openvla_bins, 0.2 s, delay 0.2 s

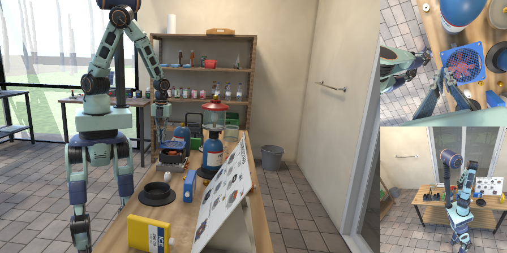R -150 62 1387, -3 97 26, 99 6 -13, 5. Base. Camera 573, 3 -96 -26

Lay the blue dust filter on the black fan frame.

128 130 123 128 128 128 1 128 128 128
